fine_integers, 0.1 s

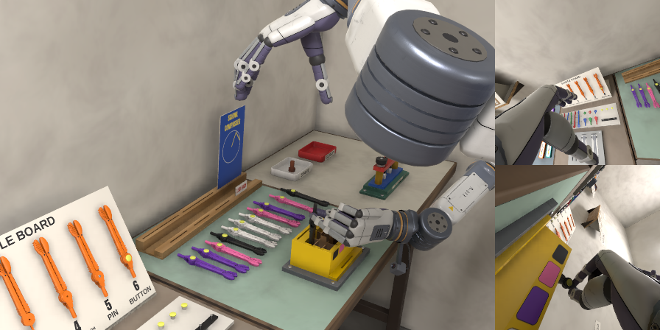R 463 -200 128, 93 -33 16, 33 94 4, 0, tips 15 36 124, 16 56 126, 7 45 64, -10 43 57, -21 41 52. L 523 20 432, 0 0 -100, -100 0 0, 96, tips 15 12 123, 21 -106 124, 4 -106 125, -13 -107 122, -28 -104 102. Base. Camera 444 787 643, 15 -91 -39, -98 -18 4
46289,-19980,12761,2633,13896,-2490,0,1511,3638,12441,1588,5614,12632,674,4532,6372,-1041,4263,5671,-2145,4091,5231,52288,1973,43232,22219,-22185,-9,9600,1500,1195,12310,2112,-10563,12425,398,-10617,12531,-1257,-10692,12153,-2816,-10435,10223,0,0,0

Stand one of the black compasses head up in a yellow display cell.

46289,-19981,12258,2636,13915,-2498,57,1606,4595,12152,1789,4542,12238,674,4451,6433,-1061,4285,5629,-2080,4079,5266,52253,1985,43245,22218,-22183,-7,9600,1500,1195,12310,2112,-10563,12425,398,-10616,12531,-1257,-10692,12153,-2817,-10435,10224,8,22,-3
